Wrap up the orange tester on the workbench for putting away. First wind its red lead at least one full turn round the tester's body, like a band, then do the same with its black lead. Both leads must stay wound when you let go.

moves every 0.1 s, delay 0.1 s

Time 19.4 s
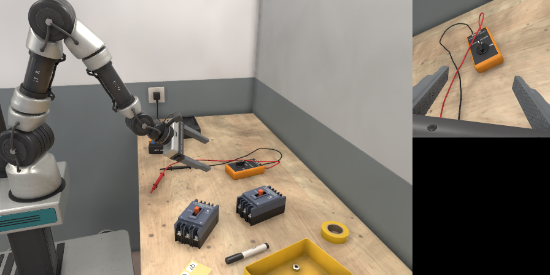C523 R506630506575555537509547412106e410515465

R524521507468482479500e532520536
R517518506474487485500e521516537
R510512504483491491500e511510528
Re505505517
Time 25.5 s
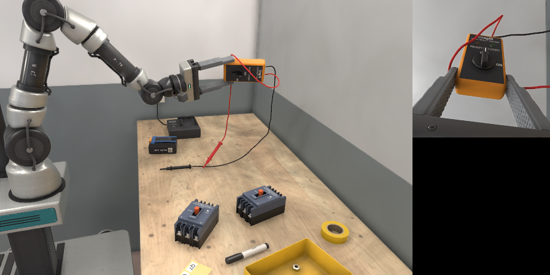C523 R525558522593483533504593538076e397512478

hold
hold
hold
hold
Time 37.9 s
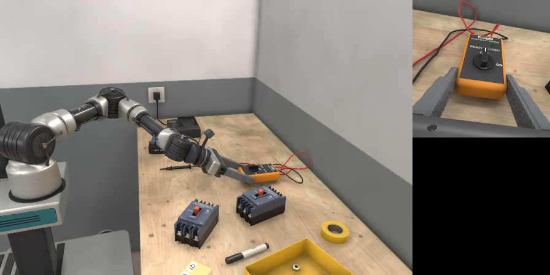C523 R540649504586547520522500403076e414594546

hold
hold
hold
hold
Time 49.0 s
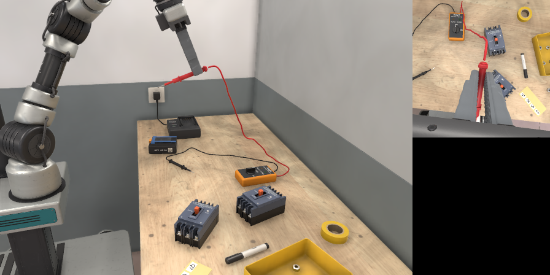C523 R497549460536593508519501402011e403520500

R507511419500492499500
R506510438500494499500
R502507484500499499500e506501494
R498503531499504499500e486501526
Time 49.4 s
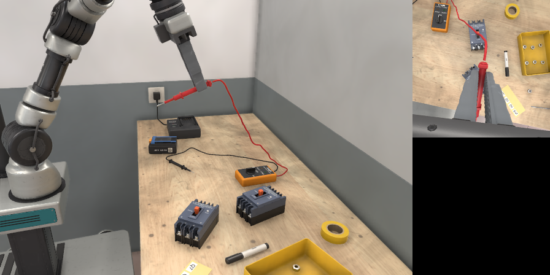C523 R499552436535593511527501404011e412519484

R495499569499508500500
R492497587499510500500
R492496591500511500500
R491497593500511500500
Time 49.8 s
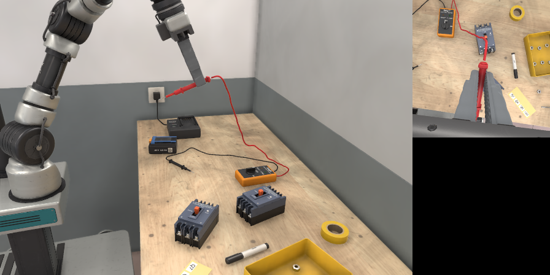C523 R498552454537593507520500402011e407519494

R490498595500511500500
R489502594501511501500
R486510593501512501500
R483518590501513502500
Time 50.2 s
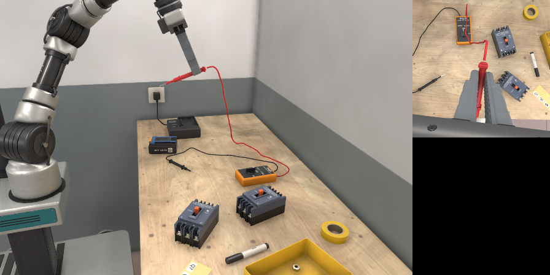C523 R495552483537593502508499400011e398525511

R480527587501515503500
R478534585501516503500
R477538583501516504500
R476540583501516504500e480541541
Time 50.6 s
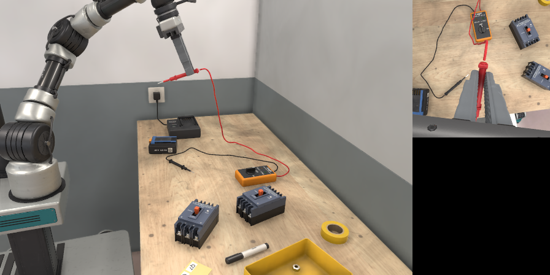C523 R490560510535594497492500400011e391534526

R477543581501516504500e483542537
R479548578501516504500
R482557572502517505500
R487566564502517506500
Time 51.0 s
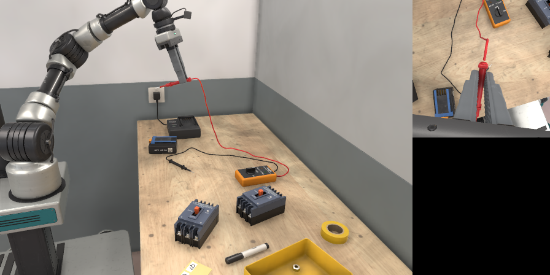C523 R483573534530595492475500403011e385547539

R492575557503517507500
R496580550504516508500
R502584544505517508500e514541517
R509585540507518508500e522541514
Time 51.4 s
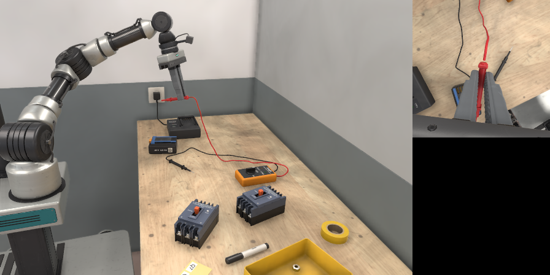C523 R480596552522597490458500409011e384559546

R521584534509520508500
R532582529511521508500
R541576522512521507500
R544569519512520506500
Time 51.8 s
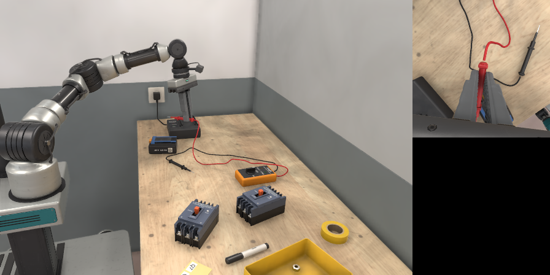C523 R487621563512599495440503420011e393571549

R542558515510518504500
R538547512507516502500
R534539510505515501500
R532534510504514500500
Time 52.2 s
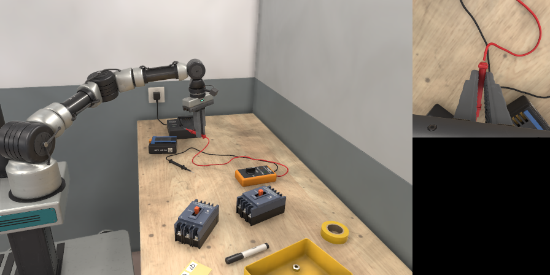C523 R499639567506600503426507433011e408579546

R531532510503514499500
R531530510502513498500
R528526509502512498500
R523522508502510498500
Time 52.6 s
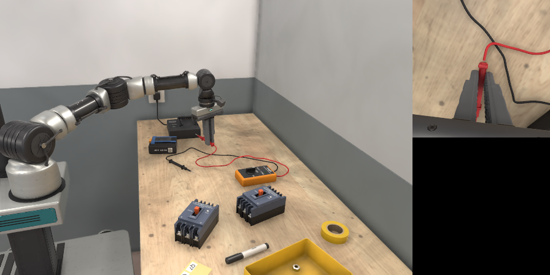C523 R508649570507600504417509445011e418584543

R516514505
R508508503501504499500
hold
hold
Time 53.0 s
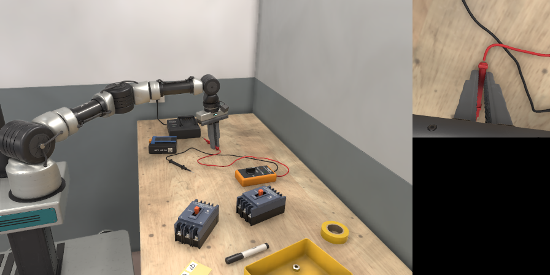C523 R513654572509599505413510452011e424588540

hold
hold
R498489497500496501500
R495476493499491501500
R490456486499484502500e493480500
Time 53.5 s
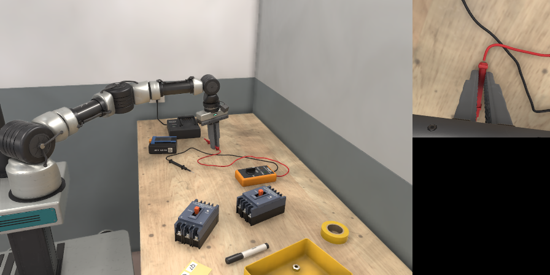C523 R513653572509599505414510451011e424588540

R485441480498478502500e489470500
R481429473498475501500e484463501
R477421467497474500500e479457501
R475418462497475499500e474455500
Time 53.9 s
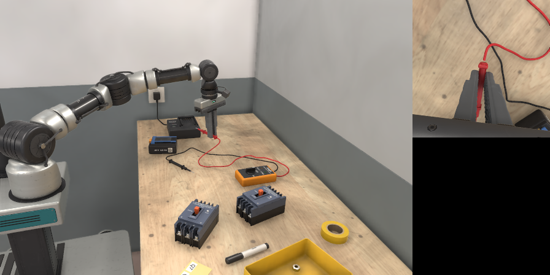C523 R509635566507600505426509433011e421580540

R473418458496477498500e472455499
R472418455496478497500e470453496
R471419454496479496500e469448492
R471419454495479496500e470447487
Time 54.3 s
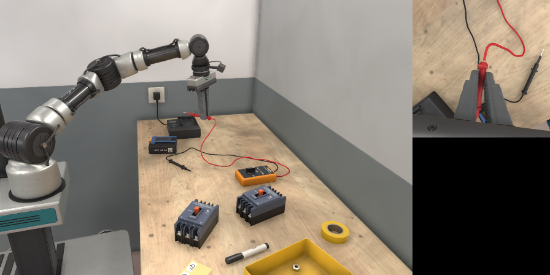C523 R501610553509600504445508417011e412566540

R471420453495480496500e470442479
R472420453495480497500e472444474
R472420453495480497500e473443468
R472420452495479497500e474445463
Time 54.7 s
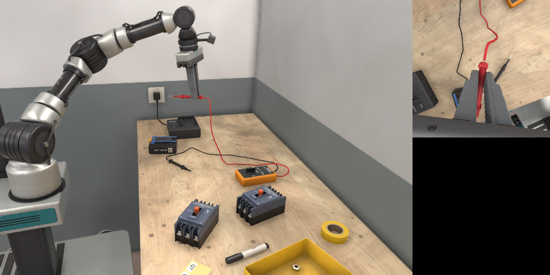C523 R492586539512599502465506407011e403549535

R473423451495479497500e477451462
R474434449495480498500
R477448447495482499500
R480466446496484500500
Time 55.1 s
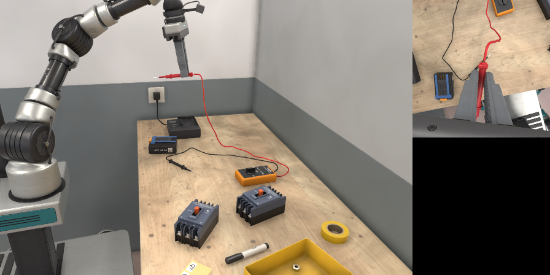C523 R484563524516599500487502401011e395533524

R483481445497485501500
R486493444498486502500
R487501444498487503500
R488506444498488504500e494488484
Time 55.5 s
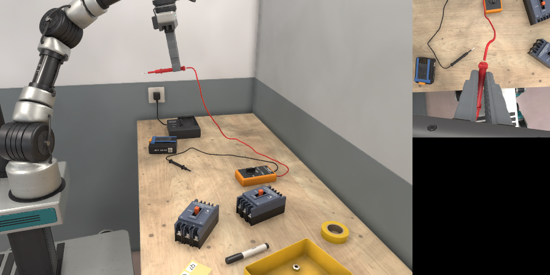C523 R479556508515599500503499400011e390526517

R488508444498488504500e497491486
R489509444498488504500
R489509443498488503500
R489509443498488503500
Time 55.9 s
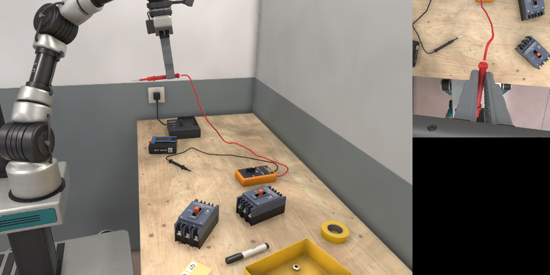C523 R475559491511599500516498401011e389522512

R489509443498488503500
R489509444499488504500
R489510444499488504500
R489510444499488504500
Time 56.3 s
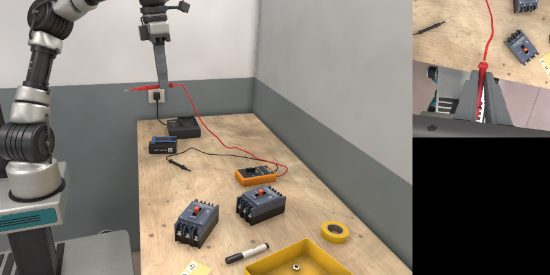C523 R472561473508600500528498404011e388518505

R489509444499488503500e508493481
R488509444499488503500e512496484
R489509444499488503500e517499488
R489509444500488503500e519499486
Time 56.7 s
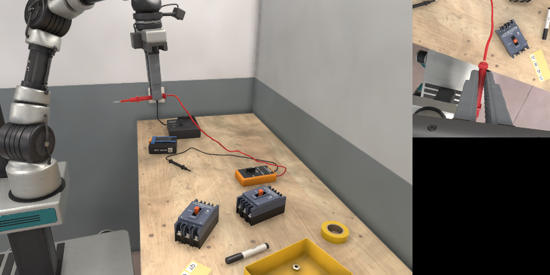C523 R469564456504600500540498409011e390515498

R489509445500488503500e522501487
R490508453500490503500e522503490
R492506462499492502500e518502491
R495504476
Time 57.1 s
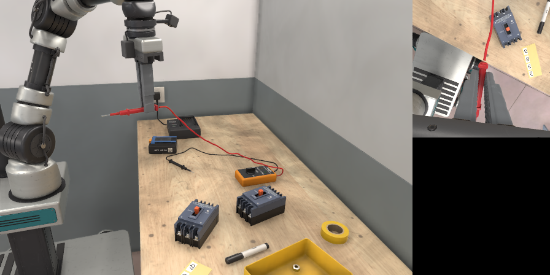C523 R465567440501600501551500414011e397515493

R498502487499497501500
R499500495
hold
hold
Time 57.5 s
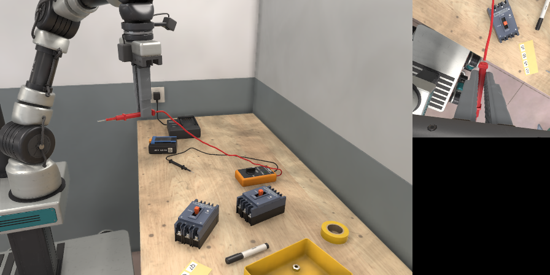C523 R465568436500600500554500416011e399516492

hold
R498509494e506503504
R497520486500499500500e511506506
R494536475500498500500e520510508
R492548465e528513507
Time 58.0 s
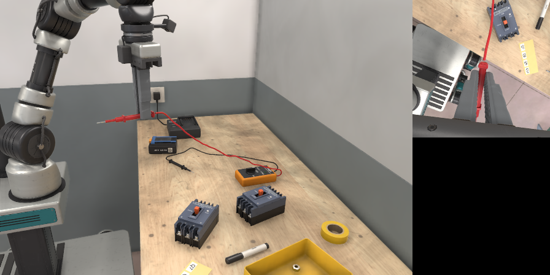C523 R464570434500600500554500416011e401516492

R490559457500497500500e536517504
R489566452500497500500e536514495
R488569450499497500500e532510485
R488565454499498499500e525506480
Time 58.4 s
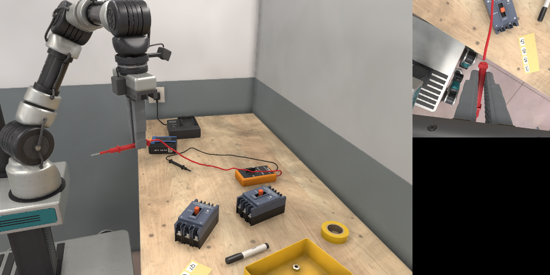C523 R462583425500600500556501417011e410521493

R491542480499501499500
R495513511499504499500
R500483540499507500500
R502463557499508500500
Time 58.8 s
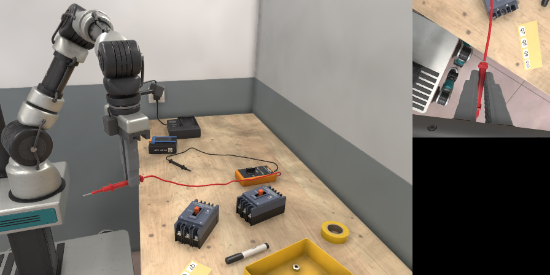C523 R459601414500600500557500418011e415522490

R504453565500509501500
R504448569501510501500e479512543
R504446570501510501500
R505445571501510500500e479509532
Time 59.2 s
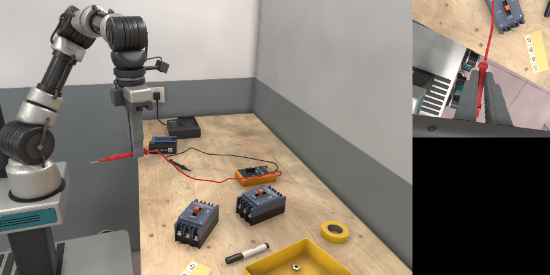C523 R460589432500600499549499413011e408524504

R505445571501510500500e479507526
R504446571501510500500e482507522
R503452573501511500500e478503517
R500459577501512500500e470499514
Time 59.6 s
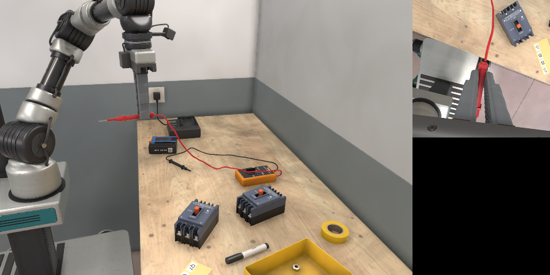C523 R461573453500600499540499408011e402527513

R496475581501514499500e459498515
R491490583501516498500e450500517
R488503585501518497500e445503518
R485510585501518497500e448509521
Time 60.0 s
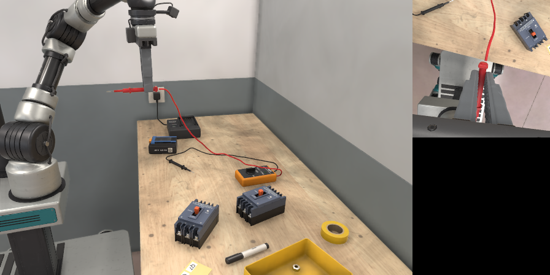C523 R461563477501600499527499404011e391528519

R484514585501518497500e450511519
R484516585501518497500e453511515
R484517585501518496500e459515517
R485520584501518496500e463514514
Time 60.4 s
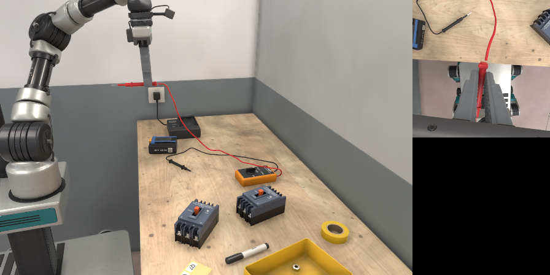C523 R457567503504600499508498400011e376530525

R486529580502518498500e471519518
R488541573502517500500
R491555562502515502500
R493566554502513504500
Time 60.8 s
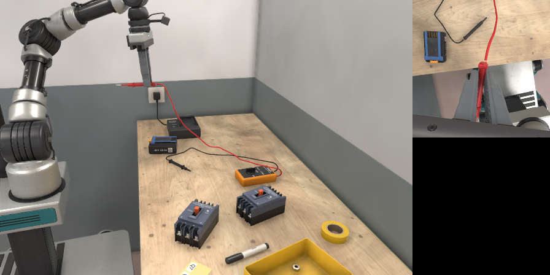C523 R453574527507600498489499401011e366536530

R495573547502511504500
R497576542502511505500
R502579535501510504500
R508580528501508503500e507538524
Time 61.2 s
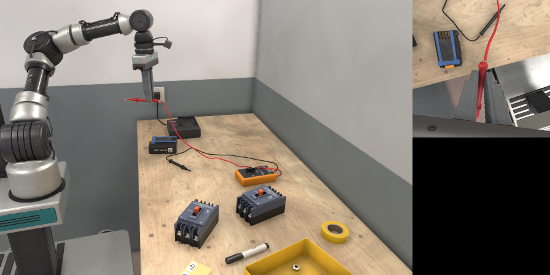C523 R451595543503600499476500403011e364546539

R513577519501506502500e511537522
R516570512501504500500
R515556506500503500500
R512541503
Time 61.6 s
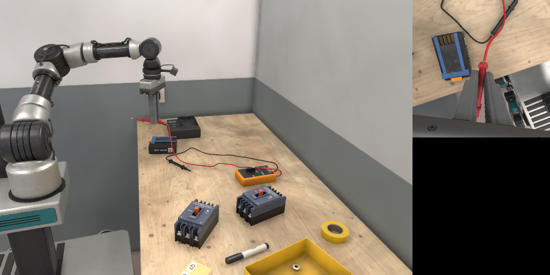C523 R454619551500600500469500405011e367557546

R507525502
R504513501
hold
hold
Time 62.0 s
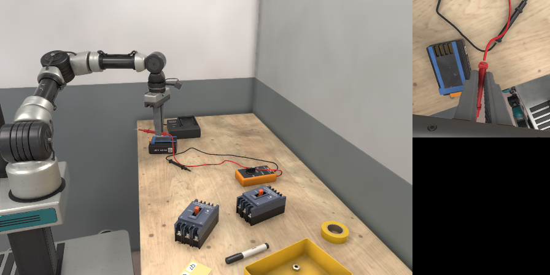C523 R457629552500600500468500405011e369562548

hold
hold
R504493509502502499500
R509484520504505497500
R517472536507508495500
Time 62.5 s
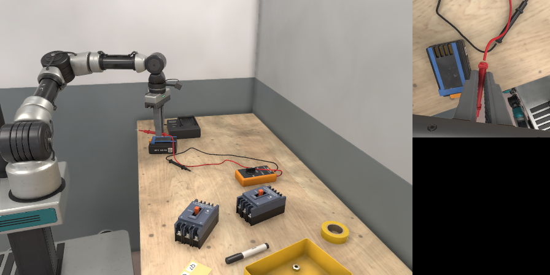C523 R457629552500600500467500405011e369562548

R524462549509510493500
R529453559511512492500e517493497
R532448565513513492500e522493497
R533446568514514492500
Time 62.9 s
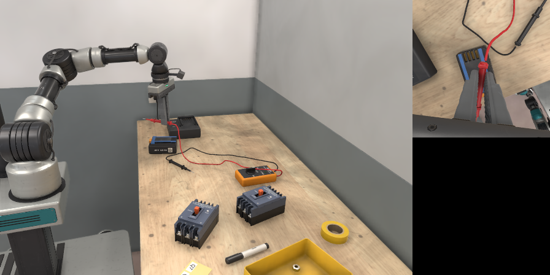C523 R463620564506600507459509409011e372560547

R534446569515513493500
R535449569515512493500
R535459563514507494500
R528494537506496498500
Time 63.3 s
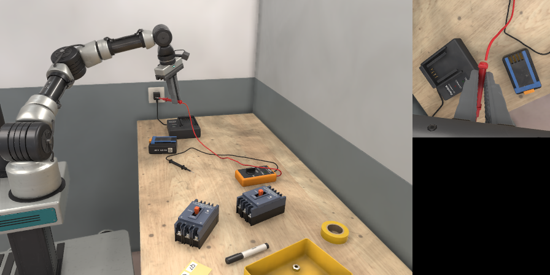C523 R473603585516597519448525418011e381558546

R520532507498484501500
R512562480492473504500
R508574465489466505500e519525507
R507569455487460504500
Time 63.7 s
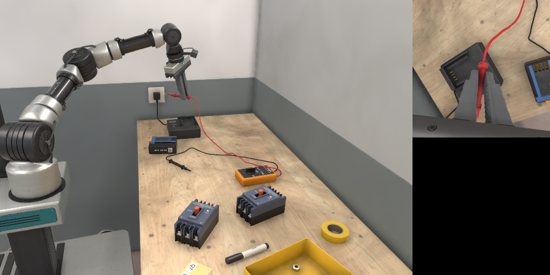C523 R481607592514596523457527414011e391560545

R507559451486454501500
R508546450487449499500
R508536450488446498500
R509531450489445498500
